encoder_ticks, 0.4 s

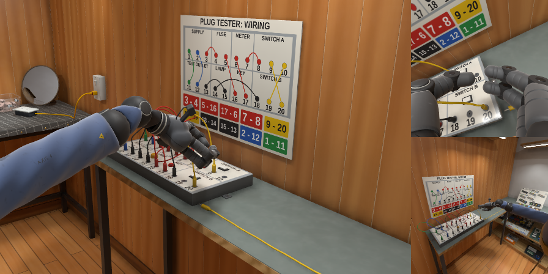R joints 4 26 -26 111 2 -49 147, 810 -176 157, 84 13 -52, -11 -91 -40, 14, tips 0 -19 159, 15 17 160, -15 17 160. Torso joints 928. Base. Camera 244 -1148 546, 47 83 -30, 87 -49 1
2096,2345,1751,3310,2070,1492,3724,14,0,-19,159,15,17,160,-15,17,160,928,0,0,2048

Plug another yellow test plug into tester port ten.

2178,2298,1684,3300,2278,1166,3710,13,0,-18,159,15,17,159,-15,17,160,928,0,0,2048
